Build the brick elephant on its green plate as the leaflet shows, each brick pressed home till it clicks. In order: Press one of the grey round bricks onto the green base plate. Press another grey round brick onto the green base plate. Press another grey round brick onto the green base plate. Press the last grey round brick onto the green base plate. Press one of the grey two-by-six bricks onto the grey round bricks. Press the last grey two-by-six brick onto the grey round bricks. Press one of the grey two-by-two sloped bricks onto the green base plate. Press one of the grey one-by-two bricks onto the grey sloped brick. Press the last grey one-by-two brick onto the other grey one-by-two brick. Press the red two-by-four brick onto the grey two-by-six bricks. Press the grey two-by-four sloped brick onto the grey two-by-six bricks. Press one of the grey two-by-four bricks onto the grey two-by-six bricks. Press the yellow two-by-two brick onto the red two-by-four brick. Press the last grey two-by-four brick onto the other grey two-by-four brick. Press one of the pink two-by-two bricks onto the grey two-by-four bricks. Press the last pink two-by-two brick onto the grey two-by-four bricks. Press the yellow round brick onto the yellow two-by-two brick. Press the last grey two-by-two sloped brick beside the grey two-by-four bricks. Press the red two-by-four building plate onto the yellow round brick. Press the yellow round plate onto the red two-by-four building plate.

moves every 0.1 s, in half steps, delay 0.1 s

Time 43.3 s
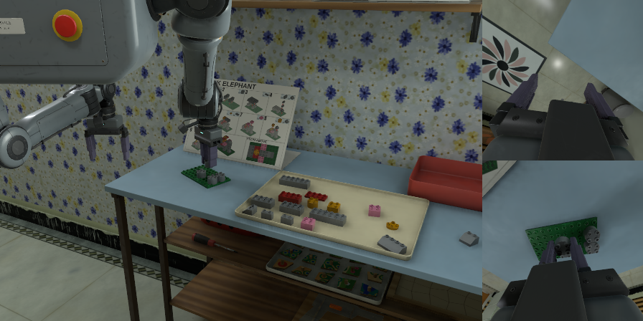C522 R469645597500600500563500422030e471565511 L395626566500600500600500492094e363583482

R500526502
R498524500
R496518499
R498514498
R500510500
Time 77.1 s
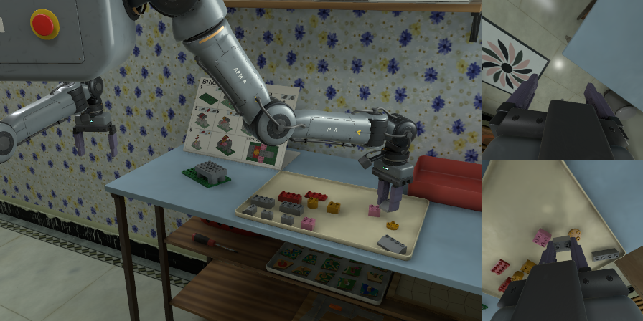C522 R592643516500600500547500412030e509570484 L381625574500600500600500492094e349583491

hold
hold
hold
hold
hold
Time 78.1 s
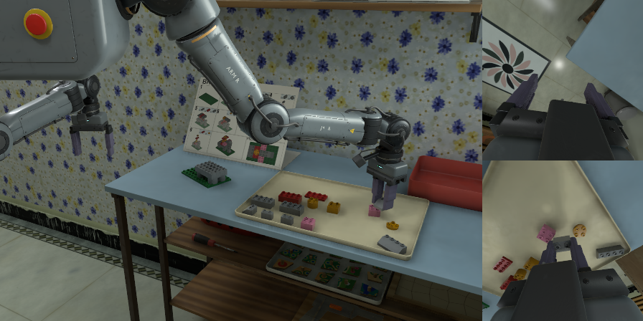C522 R590641517500600500546500411030e507571485 L381626574500600500600500492094e348583491

R448486533500514500500
R431490545500518500500
R422494552500522500500
R418498555500526502500
R416498557500526502500
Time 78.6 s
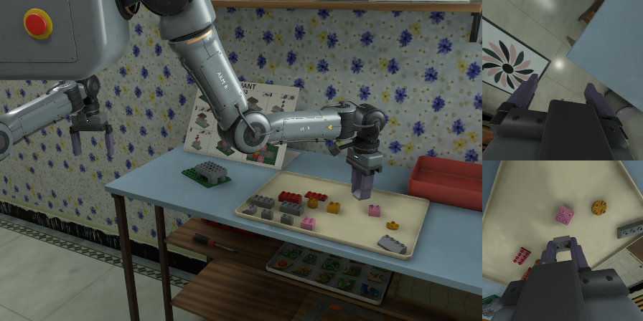C522 R572638529500600500529500404030e494577485 L381626575500600500600500492094e348583491

R414496557500526500500
R414498555500524500500
R416498555500524500500
R416498557500526502500
R416498557500526502500
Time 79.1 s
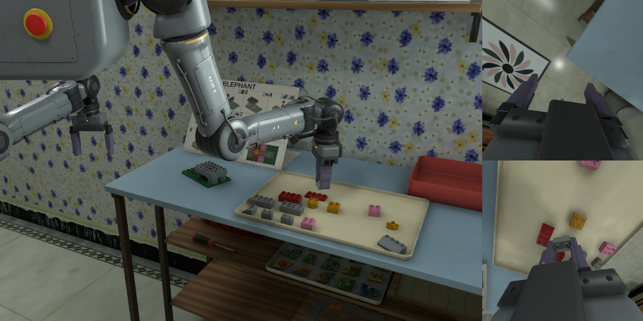C522 R548638545500600500504500400030e484580484 L381626575500600500600500492094e348583491

R414498557500524500500
R416496555500524500500
R416498555500524502500
R416498557500524502500
R414496557500526500500
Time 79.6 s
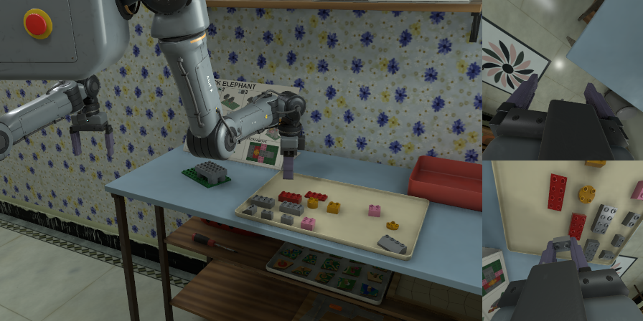C522 R525637561500600500481500402030e479581487 L381626575500600500600500492094e348583491

R414496555500526500500
R416498555500524500500
R416496557500524500500
R416496557500524500500
R416496557500524500500
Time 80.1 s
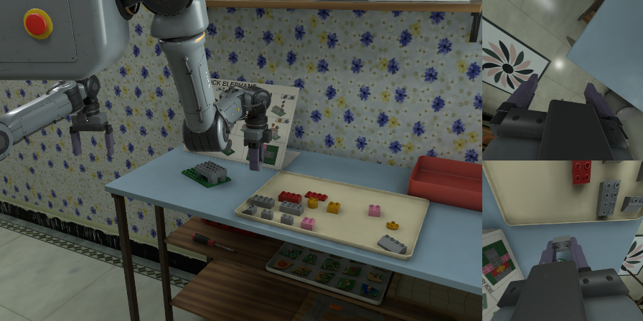C522 R503636575500600500460500409030e474578496 L381626575500600500600500492094e348583491

R416496555500526502500
R414496557500526502500
R414498557500524500500
R414498557500524500500
R416498555500524500500
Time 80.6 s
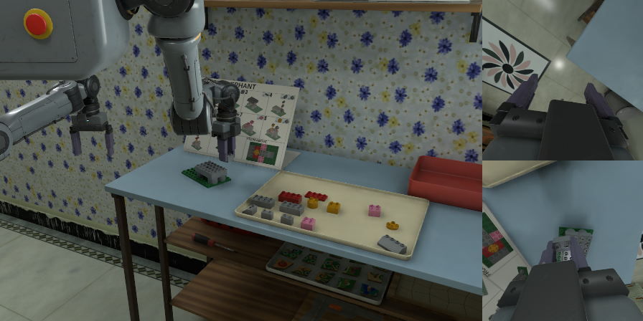C522 R480636590500600500439500421030e462571511 L381626575500600500600500492094e348583491

R418500555500524500500
R426512550502522500500
R437524542502520500500
R457540528500514500500
R476550515500506500500
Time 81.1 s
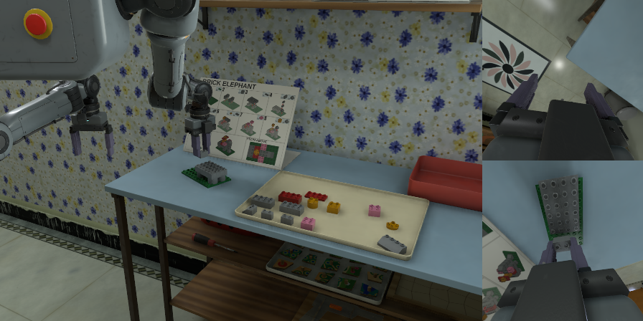C522 R460639604500600500423500436030e450559525 L381626575500600500600500492094e348583491

R491548505
R498536500
R502518500
R502506500
hold
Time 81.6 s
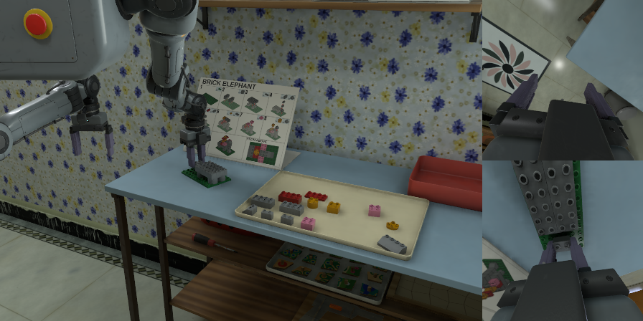C522 R458649605500600500423500437030e451556528 L381626575500600500600500492094e348583491

hold
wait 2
R502500500
R504500500
hold
hold
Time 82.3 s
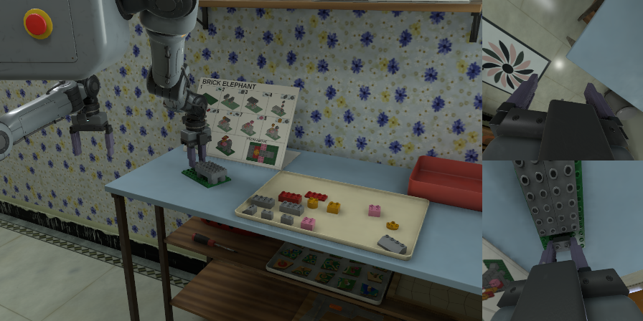C522 R458649605500600500423500437030e451556527 L381626575500600500600500492094e348583491

hold
R500504500
R500510498500502500500
R500510498
R500510500
R500508502
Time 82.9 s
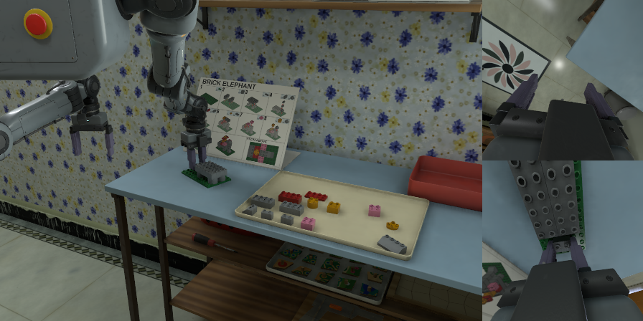C522 R458651605500600500422500437030e452556528 L381626574500600500600500492094e348583491

R500506500
R500508498
R500512496
R501516494
R501518492
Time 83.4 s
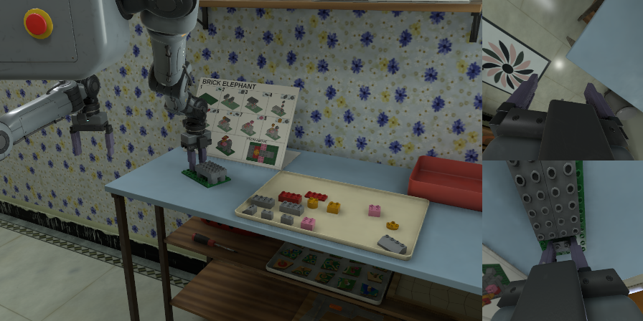C522 R458652605500600500422500437030e452555529 L381626575500600500600500492094e348583491

R501516492
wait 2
R500508496
R500502498500500500510
R500502500
hold
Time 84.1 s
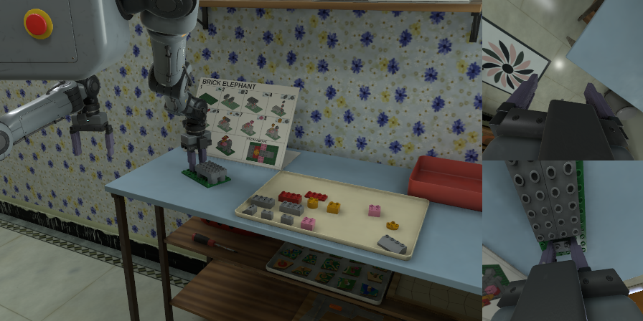C522 R458652605500600500422500437035e452555529 L381626575500600500600500492094e348583491

hold
hold
hold
R500478500
R502458498500498500504
R503446494500496500500
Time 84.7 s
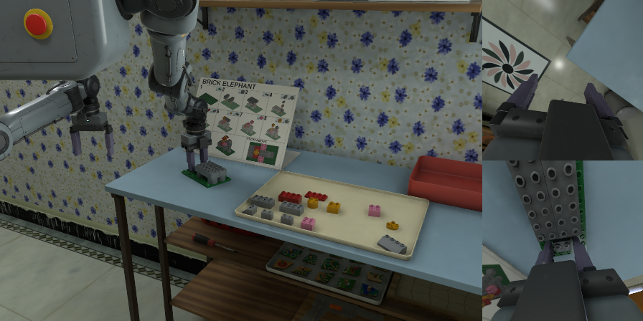C522 R459648605500600501422500437040e450557527 L381626575500600500600500492094e348583491

R510444483498490500500e498530468
R526454463498474500500
R541470440500460498500
R549486425500450500500
R554498417498442500500
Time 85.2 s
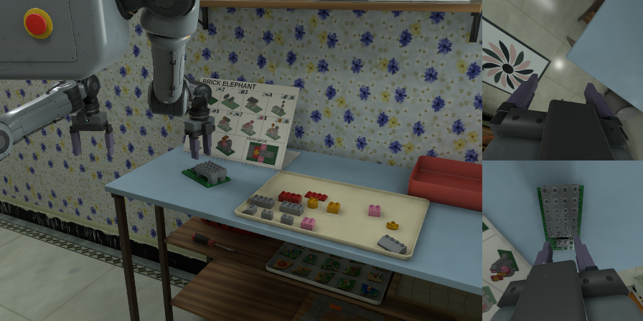C522 R466637593500600501443501418044e457571511 L381626575500600500600500492094e348583491

R558504412498440500500
R559506410498440500500
R560506412500440500500
R560504414500438500500
R558504414498440500500
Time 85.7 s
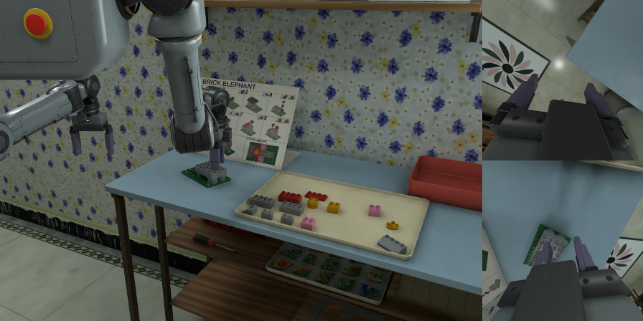C522 R481637571500600501492501400044e471582485 L381626575500600500600500492094e348583491

R558504414498442500500
R560504414500440500500
R560504414500440500500
R556506414500440498500
R556506416500440498500
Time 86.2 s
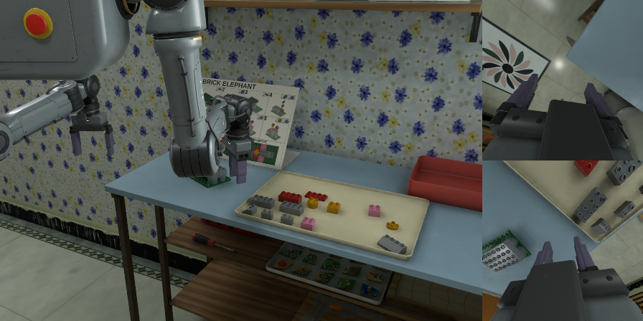C522 R498638545500600500553500415044e470584462 L381626575500600500600500492094e348583491

R556506416500442500500
R556508418500444500500
R549514427500450500500
R539522441498458500500
R526526463500472498500
